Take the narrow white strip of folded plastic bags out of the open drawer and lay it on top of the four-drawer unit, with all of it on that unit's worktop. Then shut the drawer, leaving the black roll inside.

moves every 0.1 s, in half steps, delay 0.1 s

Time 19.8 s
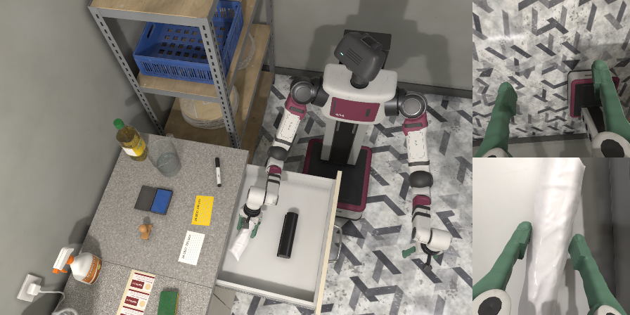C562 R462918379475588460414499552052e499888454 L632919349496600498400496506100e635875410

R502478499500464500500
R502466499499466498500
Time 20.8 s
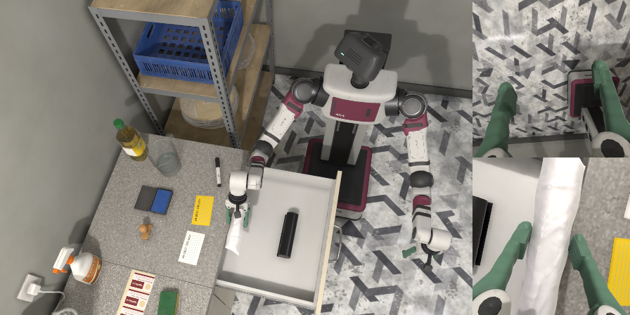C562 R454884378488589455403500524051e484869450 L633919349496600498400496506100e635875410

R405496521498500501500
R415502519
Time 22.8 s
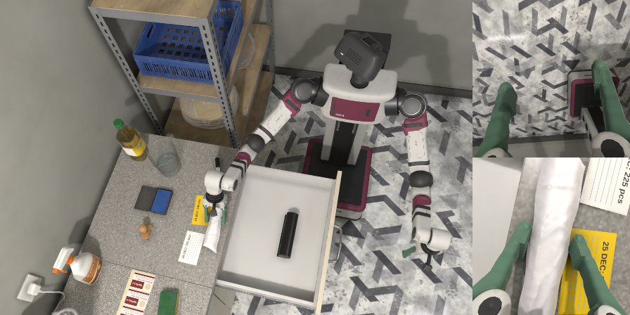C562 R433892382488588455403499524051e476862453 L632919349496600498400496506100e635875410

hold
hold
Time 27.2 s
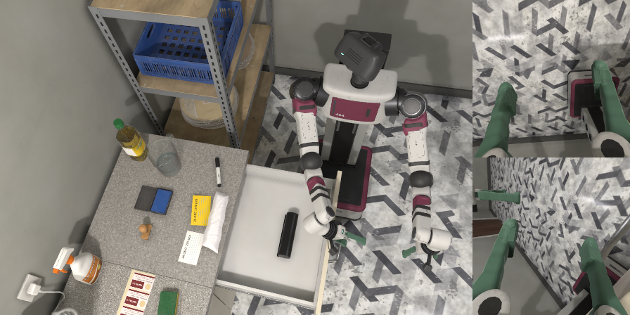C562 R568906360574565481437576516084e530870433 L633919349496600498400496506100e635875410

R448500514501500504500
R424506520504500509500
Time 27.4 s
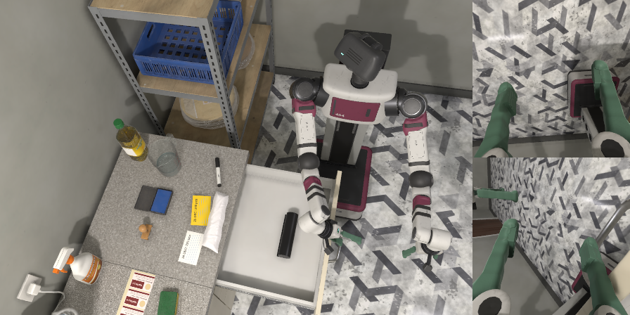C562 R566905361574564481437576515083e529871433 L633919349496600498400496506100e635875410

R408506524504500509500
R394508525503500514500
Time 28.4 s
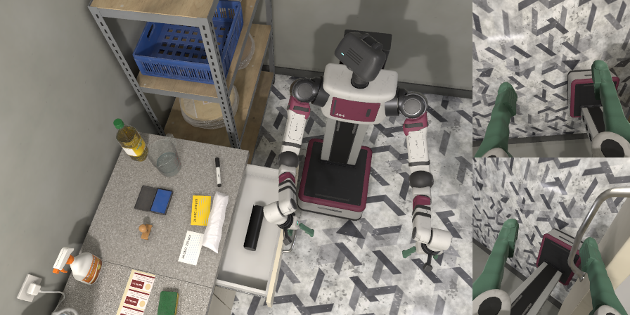C562 R517910373545588488414547522083e509874438 L633919349496600498400496506100e635875410

R414516521508500531500
R418516520508500531500
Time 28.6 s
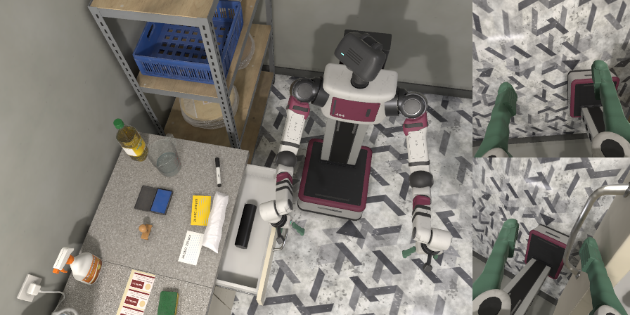C562 R505912376532594492408533523083e506873438 L633919349496600498400496506100e635875410

R419516519508500531500
R422518520508500531500
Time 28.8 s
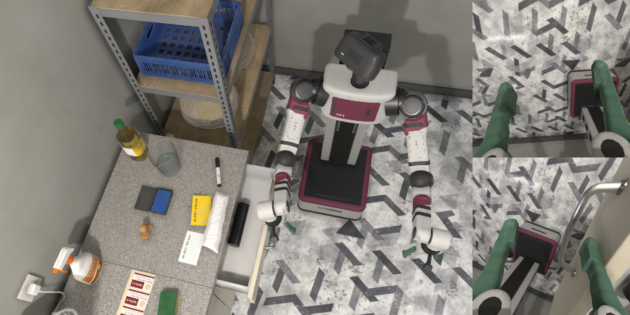C562 R498914378523597494406524524083e506872438 L633919349496600498400496506100e635875410

R426518519508500531500
R429520517508500531500
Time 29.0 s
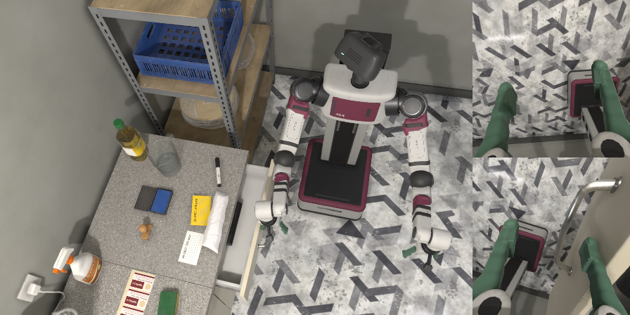C562 R490915380511599497404512524083e505872438 L633919349496600498400496506100e635875410

R433520516508500531500
R436520517508500531500
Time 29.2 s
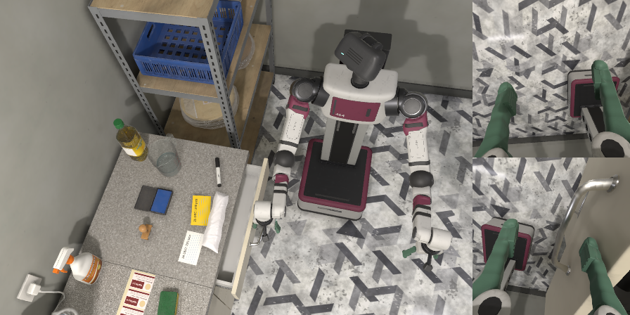C562 R480918383496600501403496524083e506871438 L633919349496600498400496506100e635875410

R438520516508500531500
R441520515507500529500
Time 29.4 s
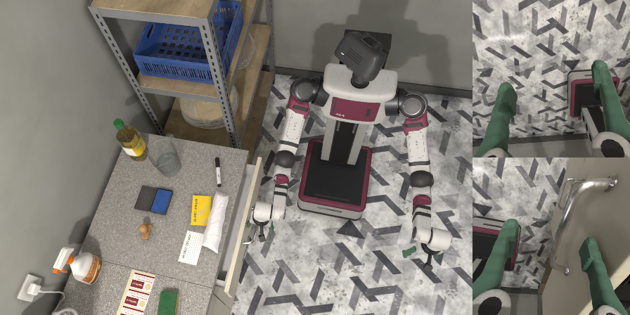C562 R475919384487599503404487524083e506872438 L633919349496600498400496506100e635875410

R445518513507500527500
R454514510505500524500
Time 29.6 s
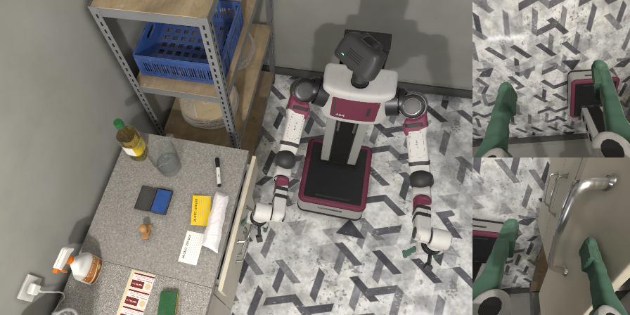C562 R469921386476597506406475523083e506872438 L633919349496600498400496506100e635875410

R464510508505500517500
R474506506503500514500
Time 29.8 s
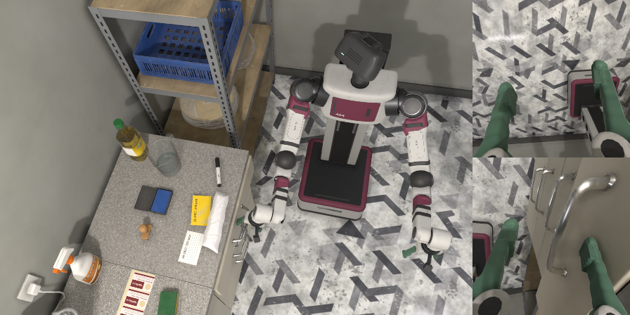C562 R463923387467594509409466522083e507871437 L633919349496600498400496506100e635875410

R478506504503500512500
R479506506502500510500
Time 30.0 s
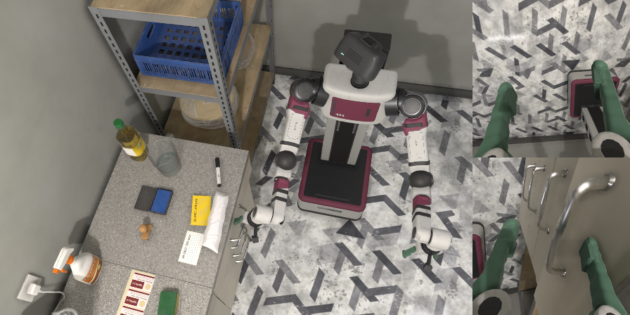C562 R461924388462592510411461522083e507871437 L632919349496600498400496506100e635875410

R479506506502500510500
R479506506502500510500
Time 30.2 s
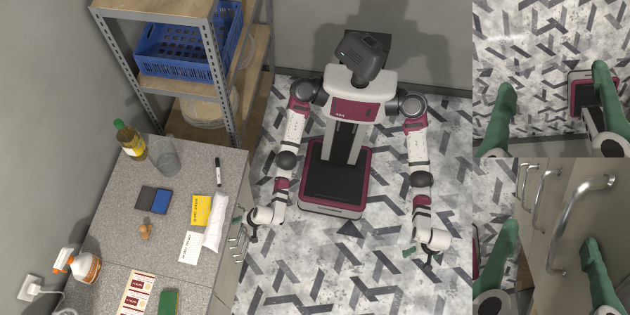C562 R458924388457590511413456521083e507870437 L633919349496600498400496506100e635875410

R484504504501500508500
R504500499
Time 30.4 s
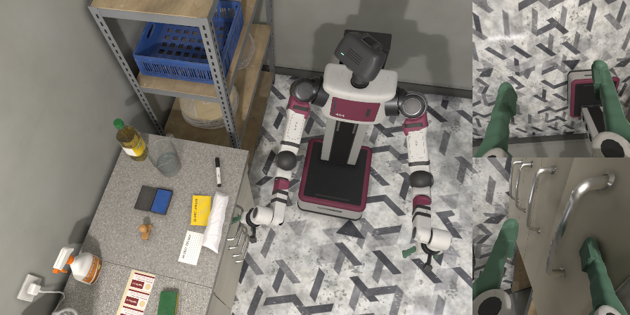C562 R456925389455588512414453521084e507870437 L632919349496600498400496506100e635875410

R525494492499500498500
R545488489499502492500
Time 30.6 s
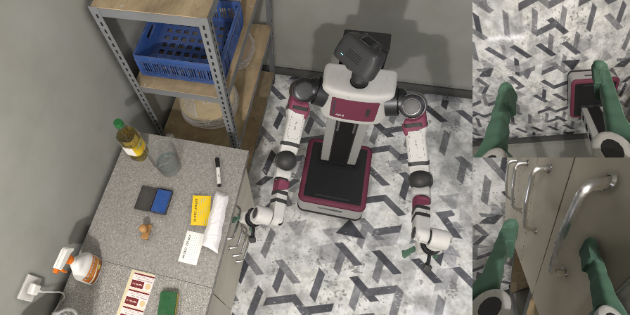C562 R456925389453588512415452521084e508870437 L632919349496600498400496506100e635875410

R559484487498500490500 L500500500
R569482483497500488500
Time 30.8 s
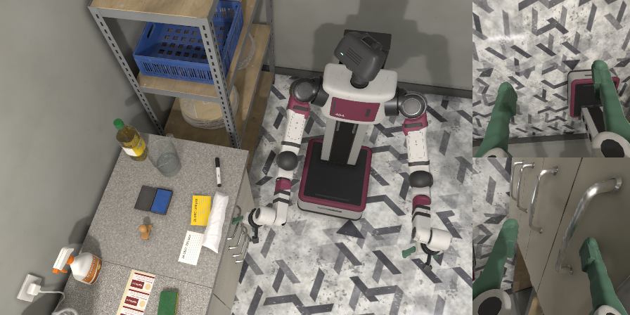C562 R461924387456589512414454522084e509871436 L632919349496600498400496506100e635875410

R571482483497500488500
R557484486498500490500
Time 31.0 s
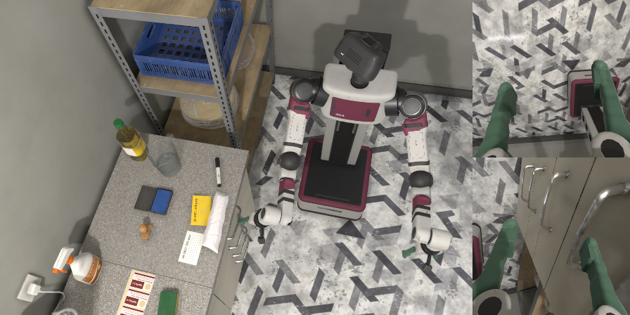C562 R468922386459591510412458522084e512873437 L632919349496600498400496506100e635875410

R539490491499500492500
R519494494
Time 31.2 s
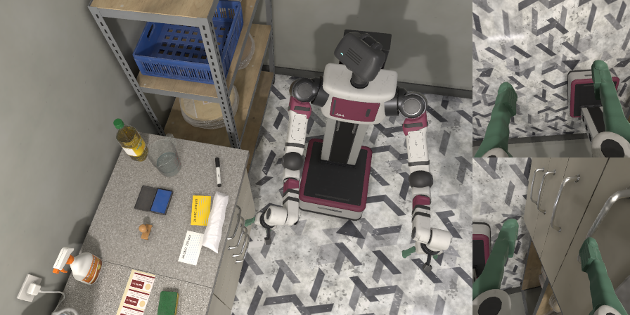C562 R475920384463592510411461522084e514873436 L632919349496600498400496506100e635875410

hold
L501500502
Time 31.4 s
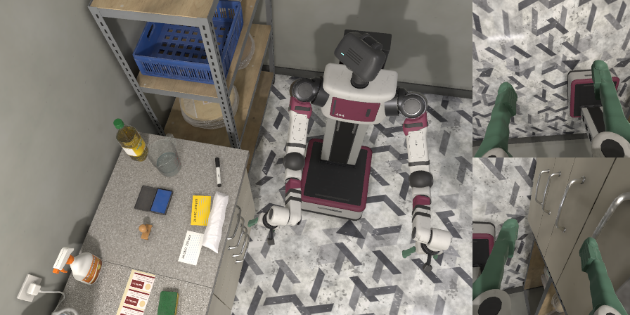C562 R477919383464593509410463522084e515873436 L632919349496600498400496506100e634875410

hold
hold
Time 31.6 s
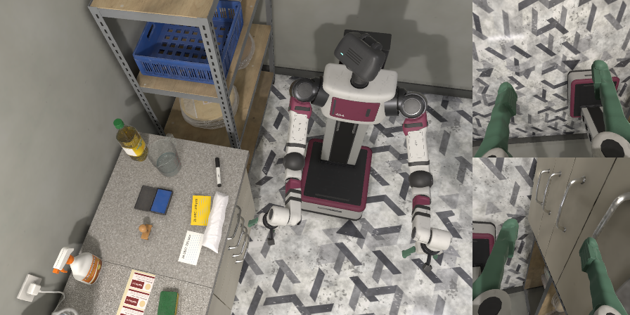C562 R477919383464593509410463522084e515872436 L632919349496600498400496506100e635875410

hold
hold
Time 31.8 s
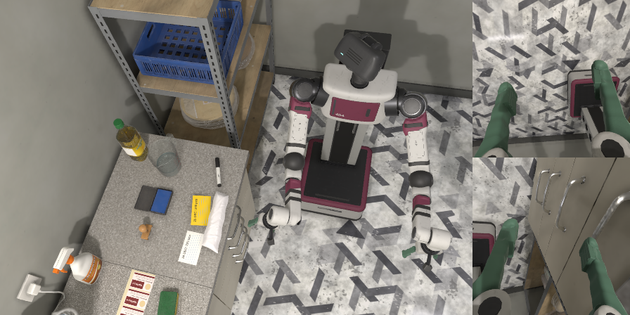C562 R477919383464593509410463522084e515872436 L632919349496600498400496506100e635875410

hold
hold
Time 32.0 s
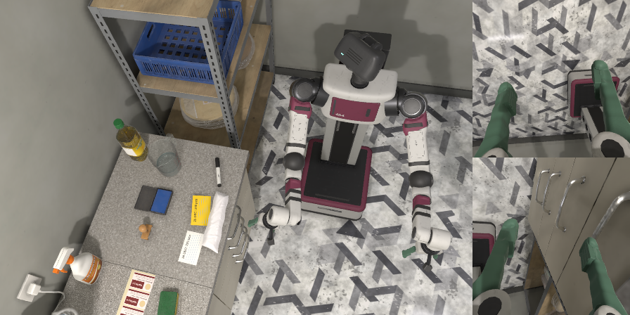C562 R477919383464593509410463522084e515872436 L632919349496600498400496506100e635875410

hold
hold
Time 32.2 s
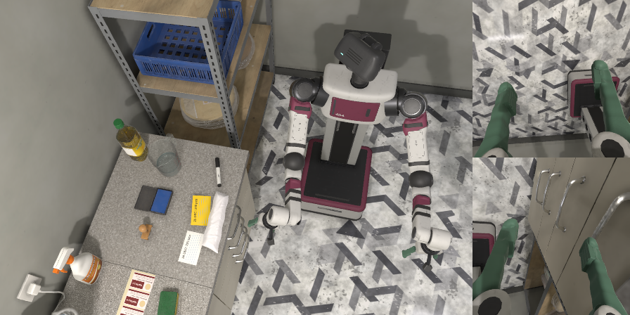C562 R477919383464593509410463522084e515872436 L632919349496600498400496506100e635875410

hold
